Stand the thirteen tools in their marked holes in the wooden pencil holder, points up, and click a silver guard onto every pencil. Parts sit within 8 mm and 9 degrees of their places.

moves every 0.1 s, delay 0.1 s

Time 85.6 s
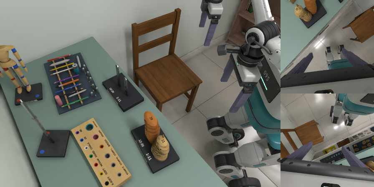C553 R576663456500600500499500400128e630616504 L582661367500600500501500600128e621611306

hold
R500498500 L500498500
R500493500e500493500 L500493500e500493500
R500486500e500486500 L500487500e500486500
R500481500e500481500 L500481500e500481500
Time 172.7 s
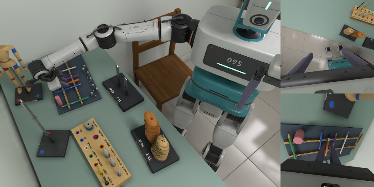C553 R404718428506588547459459582019e465645432 L584624322500600500414500551128e657575326

R499505502
hold
R500501500
R500500500500500500481
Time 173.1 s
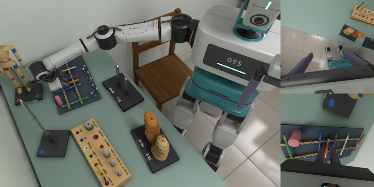C553 R403720429506588547459459582019e465646432 L584624322500600500414500551128e657575326

R500500500
hold
hold
hold
hold
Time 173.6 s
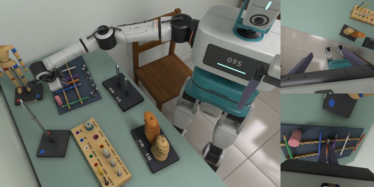C553 R403720429506588547459459582008e465646432 L584624322500600500414500551128e657575326

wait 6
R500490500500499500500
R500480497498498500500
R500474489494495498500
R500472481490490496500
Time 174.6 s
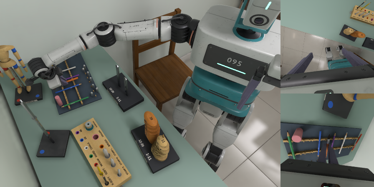C553 R403715428505589545457461582008e465644434 L584624322500600500414500551128e657575326

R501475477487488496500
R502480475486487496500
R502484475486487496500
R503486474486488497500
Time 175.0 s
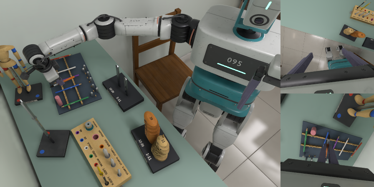C553 R404705418503596527440480578009e465639440 L584624322500600500414500551128e657575326

R504488474486488497500
R505488475486488497500
R506489475485488498500
R507490474485488498500
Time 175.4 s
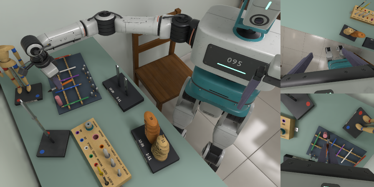C553 R405699407504600507426498567008e465637443 L584624322500600500414500551128e657575326

R508491475485489498500
R509491474484489499500
R510491475484489499500
R511492475484489500500
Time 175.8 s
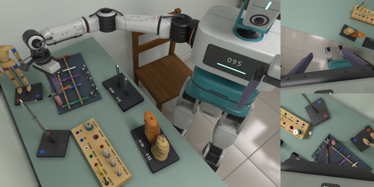C553 R409695396507599485416514552008e466637448 L584624322500600500414500551128e657575326

R512493474484489500500
R513493474484489500500
R514493474484490500500
R515493475484490501500
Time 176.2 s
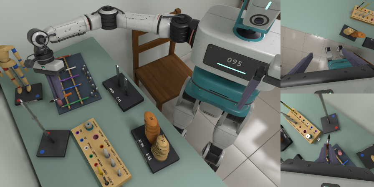C553 R415692384511592464409524533008e467638453 L584624322500600500414500551128e657575326

R517494475483490501500
R518495475483491501500
R519496475483491502500
R520496475483491502500
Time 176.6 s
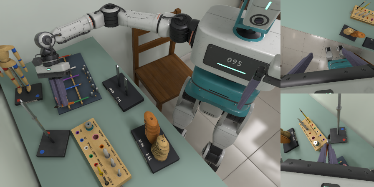C553 R422689373516581444405527513008e469638459 L584624322500600500414500551128e657575326

R522496474483491502500
R524497475483491503500
R526499475483492503500
R527500475483492503500
